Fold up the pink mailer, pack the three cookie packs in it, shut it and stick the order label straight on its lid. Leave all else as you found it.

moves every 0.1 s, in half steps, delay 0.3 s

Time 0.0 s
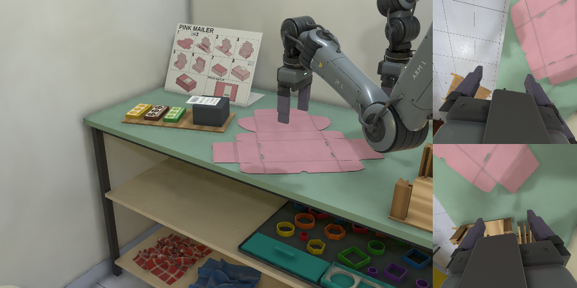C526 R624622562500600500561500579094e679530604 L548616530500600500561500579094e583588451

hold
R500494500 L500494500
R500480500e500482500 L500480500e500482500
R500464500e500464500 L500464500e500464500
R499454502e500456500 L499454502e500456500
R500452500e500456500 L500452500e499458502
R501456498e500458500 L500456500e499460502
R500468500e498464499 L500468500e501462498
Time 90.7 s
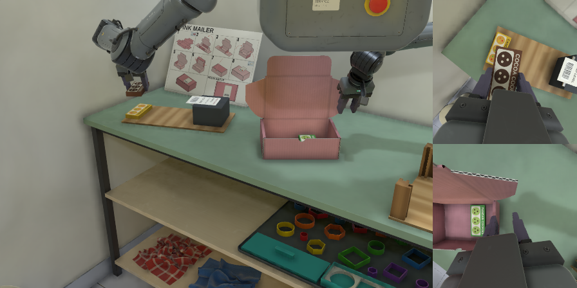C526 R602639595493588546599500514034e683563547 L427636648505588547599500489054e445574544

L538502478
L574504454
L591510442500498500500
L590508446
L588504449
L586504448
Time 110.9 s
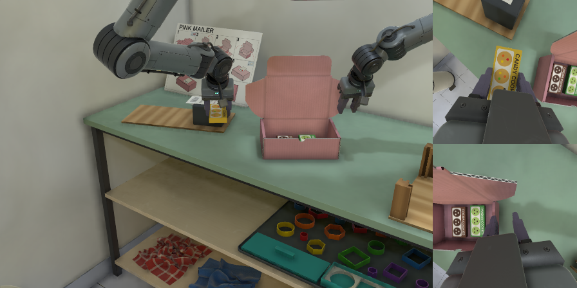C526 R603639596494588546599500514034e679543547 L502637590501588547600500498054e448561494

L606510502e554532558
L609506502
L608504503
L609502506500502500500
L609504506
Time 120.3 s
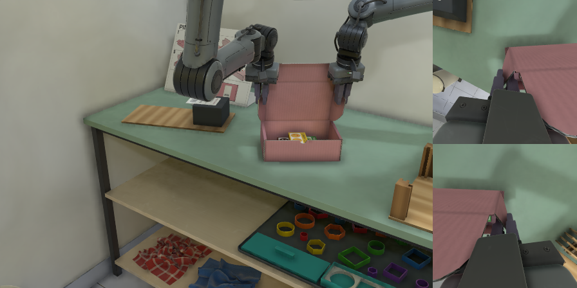C526 R595630590500598522599497516011e667542560 L534629592502598521597503477011e488579502

R473500500500528500500 L529502501500472500500
R479500502501516498500 L523502502500484503500
R484500501501504496508
L510502503500506507496
L510502503500506507508
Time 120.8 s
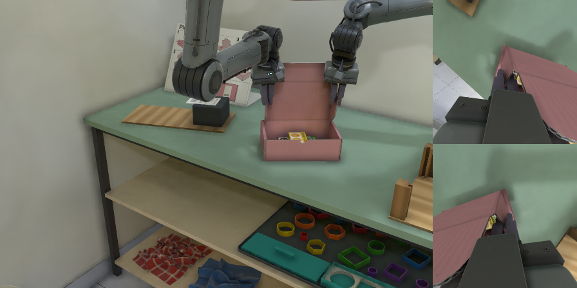C526 R591630590499597522598505481010e664546559 L538630591504597522599493512009e488579503

hold
hold
L509502501500506507508
hold
hold
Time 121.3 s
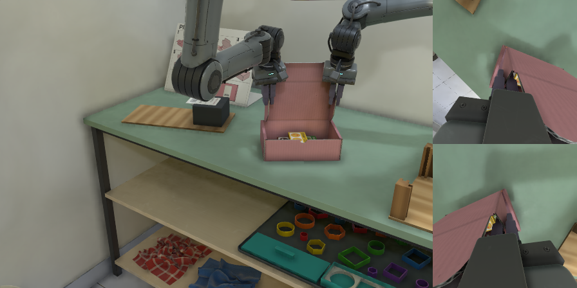C526 R591630590499597523597506477010e663547559 L539630592504597522598492516008e488579503

R485508487512498496500 L515510486513496506500
R481518474526504499500 L520518472527486504500
R480522469530502496508 L515522464529492504500
R483522476527496492500 L511522474527502507500
R489524485526496494508 L504526483527504510508
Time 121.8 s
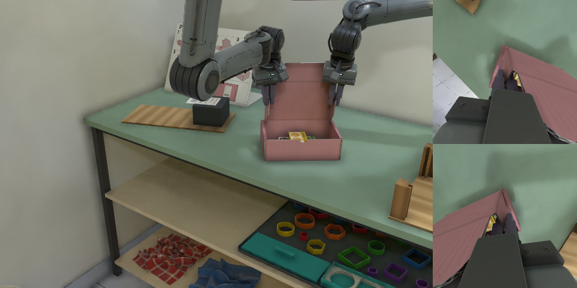C526 R591631590499596526597508476010e664547558 L539630591503596526598491519009e484578503

R494524484527498500508 L497528490528502505500e480470594
R498526479527498500500e446458569 L499530484527500504500e515492558
R498526482528496498500e418468567 L499532484525500506500e536510528
R501518488521496498500e430482546 L498524489518500506500e531512515
R502506497508498499500 L500512497507500505508
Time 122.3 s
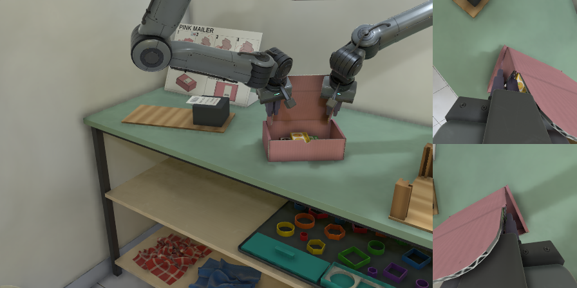C526 R588637583501585552596513476009e663543562 L541636584503585553597485519010e460567529

L502506501
R502500501500500500508
hold
hold
Le503504492
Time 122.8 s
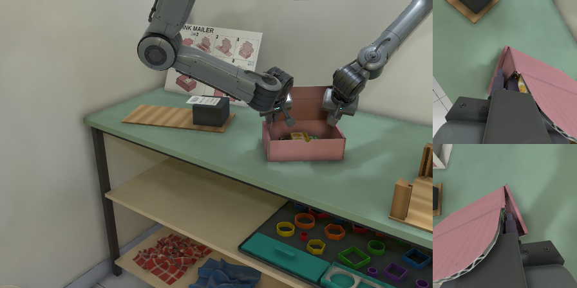C526 R588640581501577564597516480009e651539572 L540640582502576565597483517011e464568532

Le505510469
L503504502e507516449
Le510518441
Le514518439
Le517516438
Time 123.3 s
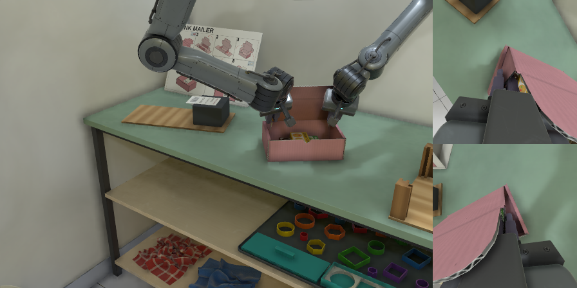C526 R588640581501577564596516479009e651539572 L540640582501576565597483517011e465569529

Le521514439
Le525514437
L502504501e527512441
Le521506463
hold
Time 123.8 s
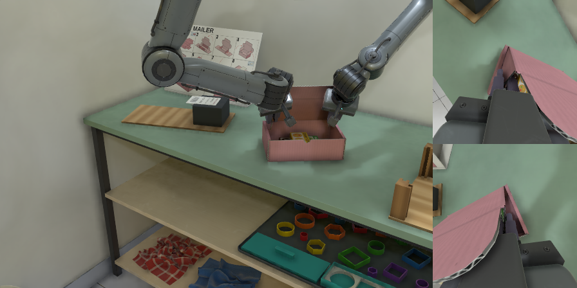C526 R588640581501577564596516479009e651539572 L541640582502576565597483518011e468573513

hold
hold
Re507508493
Re514516483
Re518520478
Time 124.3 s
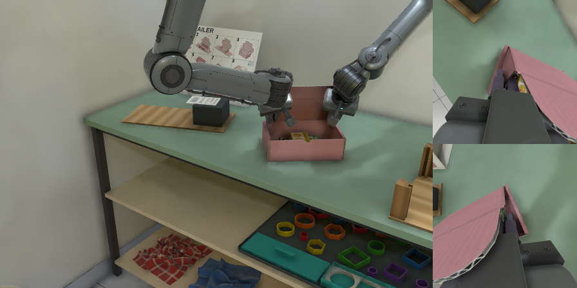C526 R588640581501577564596516479009e651539572 L541640582502576565597483518011e471575504

Re516522477
Re513526475
Re512526472
Re512528469
Re513532465
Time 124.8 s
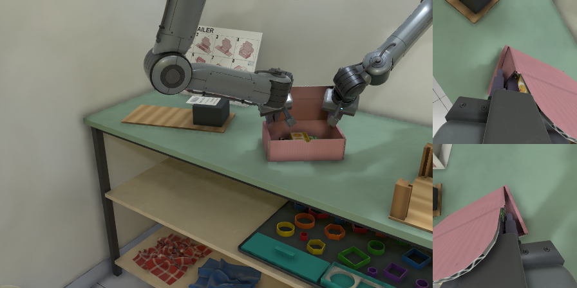C526 R589641581501577564597516479009e655543568 L541640582501576565597483518011e471575504

Re512534459
Re512536455
Re513538448
Re512538442
R496498499e509538435
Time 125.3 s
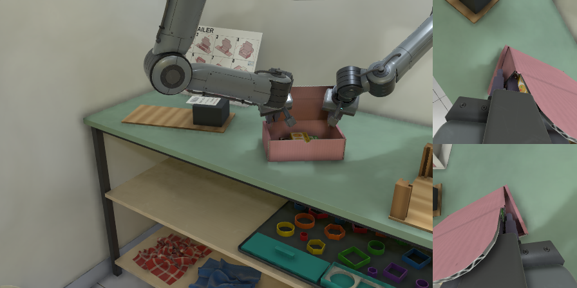C526 R589641581501577564597516479009e659551558 L541640582501576565597483518011e471575504

Re507538431
Re505538427
Re502536425
Re498532423
Re494530419
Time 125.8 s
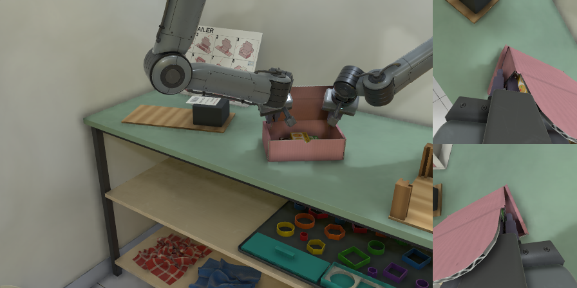C526 R588640581501577564596516479009e662561541 L541640582502576565597483518011e471575504

Re487528417
Re481526416
Re477524415
R498498499e477516432
Re487508466
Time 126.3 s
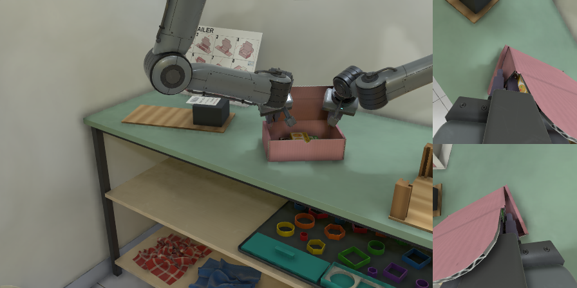C526 R588641581501577564597516479009e662569520 L541640582502576565597483518011e471575504

hold
hold
hold
R496512495514500498490 L500518497512502504490
R497524490528500498500 L500530493525502503500
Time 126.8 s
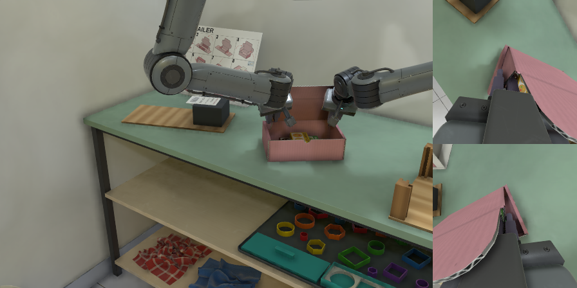C526 R589640581501577564597516479009e658573506 L541640582501576565597483518011e471575504

R496530485533498499500 L501536488530500502500
R498528489528498498500 L501532491528502502500
R502516494519492491500 L499522494515508510500
R502506497506486482500 L493510500503512520500
R506500499501484478500 L490506503498514523500
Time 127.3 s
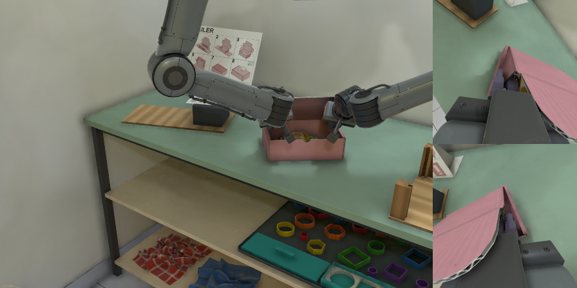C526 R589646580502563578597519482007e654574504 L540645580502562579597480514011e473575502

R507500497499486480516 L490506503498512523500
R502500497499490487500 L492506501498506516500
hold
hold
hold
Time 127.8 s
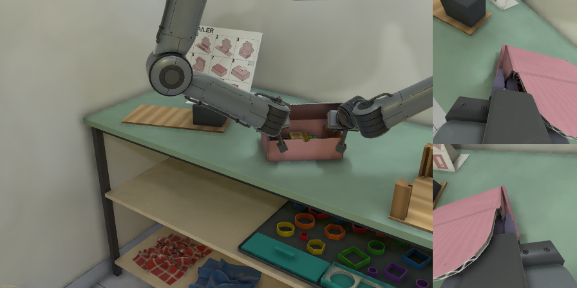C526 R591648579501558581600506494006e654574504 L539646579505559581600490501008e472575502

hold
R499494494 L498502503499500504500
R501472464499496494500
R507454434500492490540
R529460449495482489540
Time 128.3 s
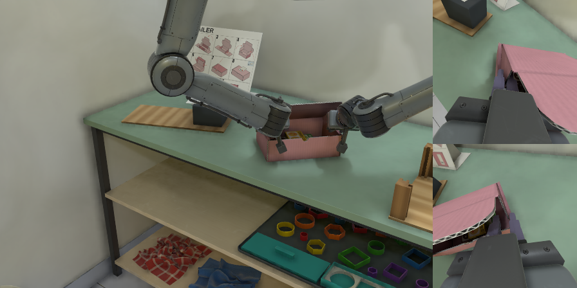C526 R591647579501559581600504495022e654574504 L539647579503558581600494501008e473575502

R548476485493472490540
R556482508493468490540
R551484507490466490540
R542480510490466490540
R533472516490466490540 L499502502
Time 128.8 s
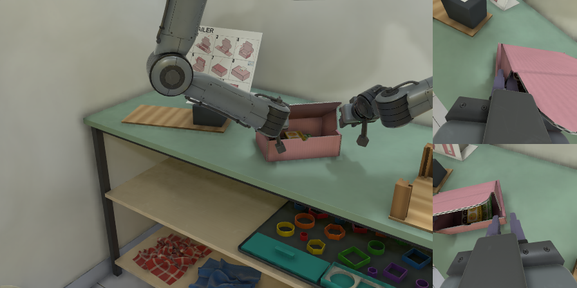C526 R598638569493562578599496512032e667568501 L538647579503559581600494501008e472575502

R519464521490466490500
R511460525490466490500
R501456530490466490500
R494452533490468490500
R492450531490468490500
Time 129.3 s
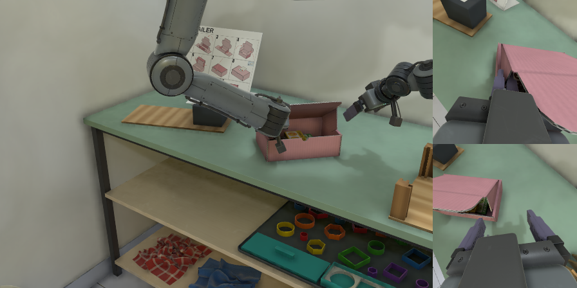C526 R607631573476571567590490543094e689549508 L538647579503559581600494501008e472575502

R492452531490466490500
R486458530488466489500
R478466524487466491500
R467476516489466492500
R459486510490466490500e472510564
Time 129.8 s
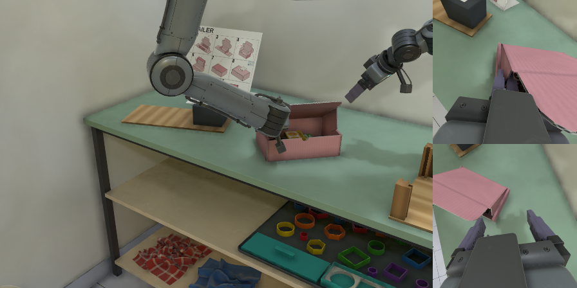C526 R605618581465579550571487570094e697535518 L538647579503559581600494501008e472575502

R448496505488468489500
R441502500488468489500
R437506495490466490500
R437508495490466490500
R436508494488468489500
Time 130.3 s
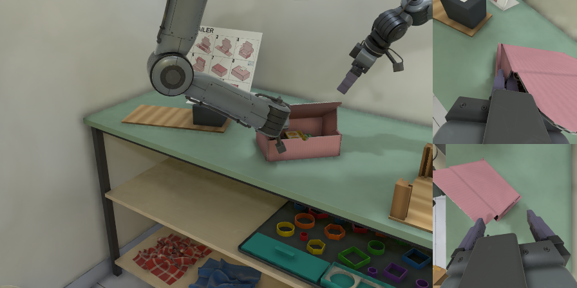C526 R595613584460587530544490589094e693535533 L538647580503558581600494501008e472575502

R435508495488468489500
R437508495490466490500
R443506494490468490500
R465504497495482494500
hold
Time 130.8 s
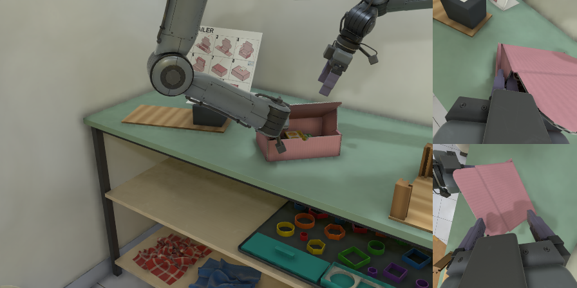C526 R577616583463592508513497599094e675542552 L538647580503558581600494501008e472575502

hold
R500498500500500500500
hold
R499504502500498500500
R499524509500484500500
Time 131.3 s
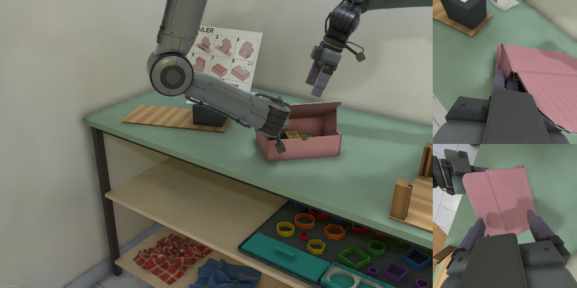C526 R571616583466594501502500600094e665544560 L538647580503558581600494501008e472575502

R500542514500472500500 L499502502499498504514
R500538510500478500500
R502524501 L499498494
R501512498 L499474463
L491452433496498502540e477488467
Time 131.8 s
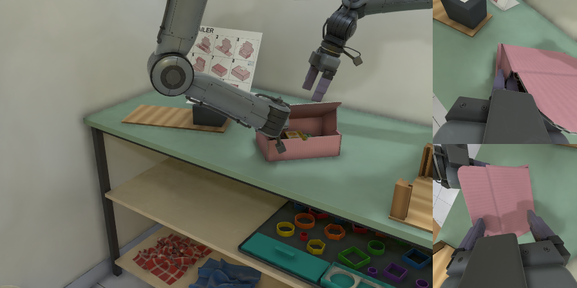C526 R571622585466594496488500599094e663544562 L538647580502558581600494501008e473575502

R497504498 L452460444488492504540e456480476
Re500496503 L413476480479486505533e443474491
L412488513474486501500e437470509
L435496530471492496500
L463500545473498490500
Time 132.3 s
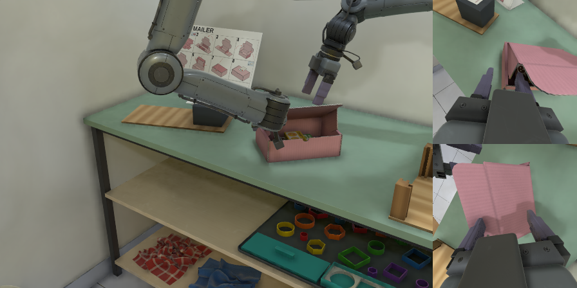C526 R571624584466594495487500599094e662545561 L531639569498563578600497505057e467573497

L486502554473504486500
L496502554475506487500
L497502549476506488500
L500502544478506487500
L498502545478506487500
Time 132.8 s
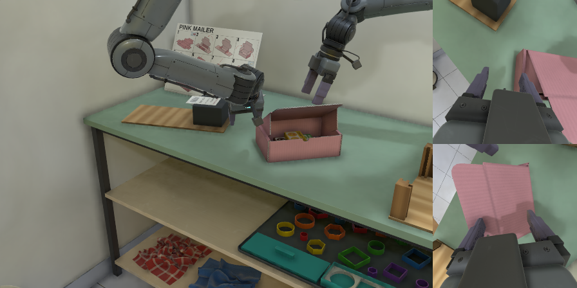C526 R571624585466594496487500599094e662544562 L519639580500581559599493510068e451564504

L498504545478506487500
R501502498 L499504543478506487500
R500512493 L507504549474506484500
R503524485 L516508553471506482500e573538569
R502540480 L546512552472506480500
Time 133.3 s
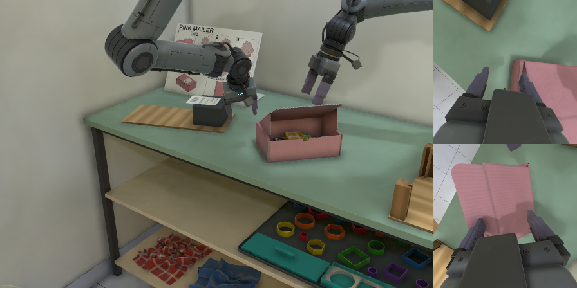C526 R571624585466594496487500599093e662544562 L518639593512590541598484507068e451564507

R505554476 L578516548479506478500
R506562475 L599518543482504477500
R505566479 L600518539483502478500
R502558487 L598520538483502478500
R501550491 L596524534483502478500
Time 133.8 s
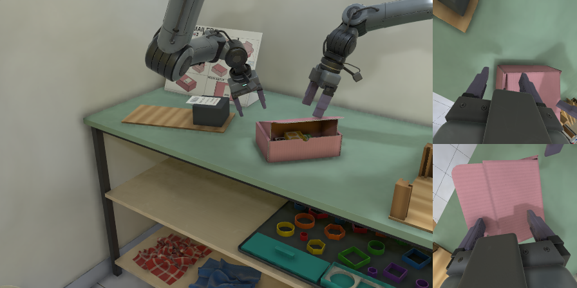C526 R571634580466594495487500599093e662548559 L531643607530593520594468508068e470573524

R501540496 L586542524489502485500
R500532497 L566566507495502494500
R500526500513500502500 L542564493
R500522500529500504500 L523542489
R500520500535500505500 L509522491
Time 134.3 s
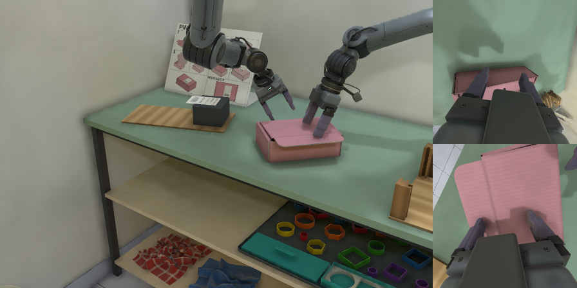C526 R572648577466594495487500599094e660554554 L556652615546588506588453511068e491572543

R499522502538500505500e528508468 L502508494
R499524502538502505500
R500524503538502505500
R500526510531502505500
R496500502500500500500
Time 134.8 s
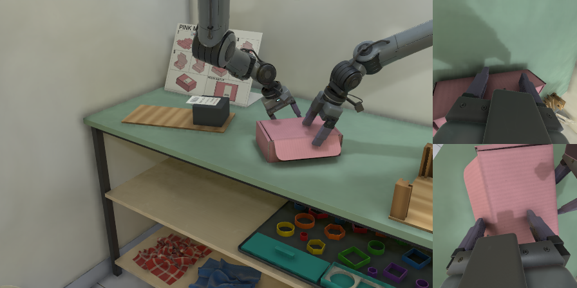C526 R572652577463591519487474596094e665555548 L562659613546588506588453511068e497572545

R495500507491500499500
hold
R498504499
hold
hold
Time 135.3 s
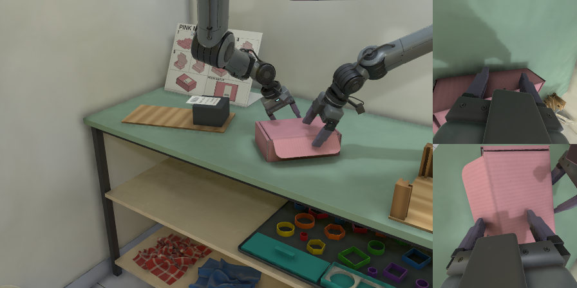C526 R571651577462589524487469594094e667556545 L561659614546588506588453511068e497572545

R503504492504498501500
R506508485506498502500
R508516486513498502500
R506520492522498503500
R504518498520500502500
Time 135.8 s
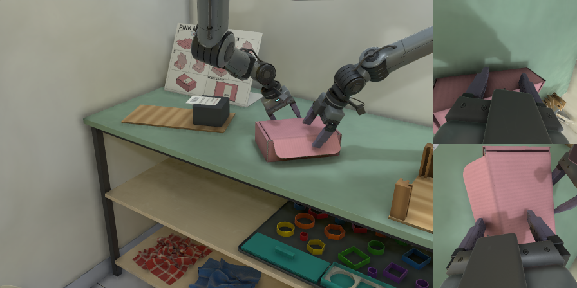C526 R571651575461588526486466593093e668556544 L561659613546589506588453511068e497572545

R505518496514502500500
R507520480512504501500
R508522464512506501500
R508522464
hold
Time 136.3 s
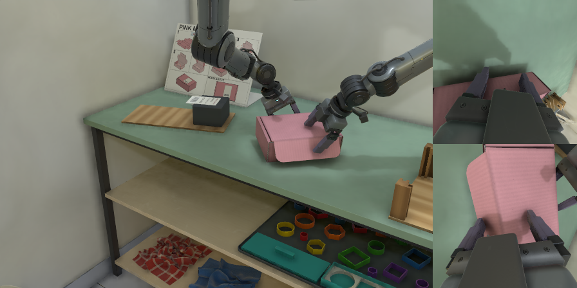C526 R572653573459583539487453587094e669557540 L561659613546588506588453511068e497572545

R506522482
hold
R505520486e495500507
R501512498488500496500e497494515
R497504510482500497500e498490520
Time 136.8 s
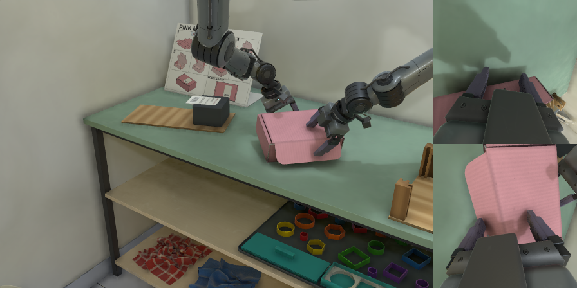C526 R572653570459579545490446584094e669560536 L561659614546588506588453511068e497572545

R496502517480500498500
R496504517478500497500
R497504515478500497500
R496502512478500497500
R500496507476496495500
